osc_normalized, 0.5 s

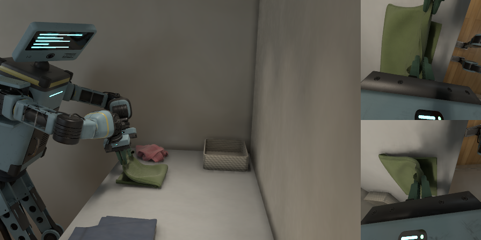R 467 -53 109, 23 31 -92, -97 0 -24, 6. L 464 64 107, 22 -28 -93, -97 1 -24, 8. Base. Camera 826 -1917 682, -6 98 -20, 100 6 3

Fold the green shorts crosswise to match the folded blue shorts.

[-0.205, 0.003, -0.151, -0.007, -0.150, 0.000, 0.89, -0.210, 0.004, -0.148, 0.007, -0.146, 0.001, 0.90, 0.000, 0.000, 0.000]
